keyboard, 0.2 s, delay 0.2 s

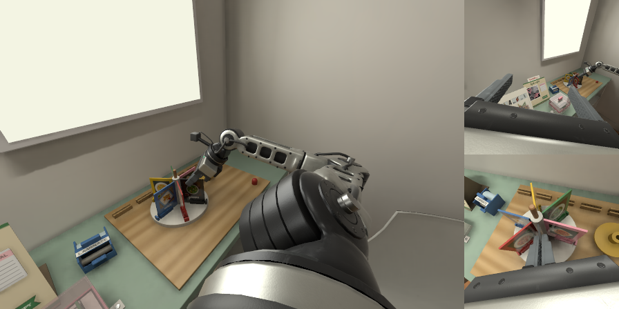R -138 358 476, -67 74 3, 5 0 100, 3. L -329 35 -229, -30 11 95, 94 22 27, 110. Base. Head -70 28. Camera 473, 0 47 88, 100 0 0

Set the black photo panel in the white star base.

R> z23
